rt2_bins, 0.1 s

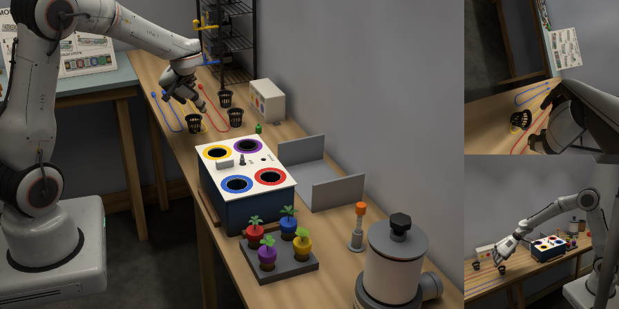R 478 473 100, 45 29 -84, -55 84 0, 44, tips 22 21 177, 21 112 178, 9 62 105, -14 57 94, -30 55 85. Base. Camera 303 -970 800, 17 83 -52, 97 -22 -3

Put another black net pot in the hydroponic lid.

0 128 129 122 129 128 128 172 128 128 128 128 128 128 128 128 128 128 128 128 128 128 128 128 128 128
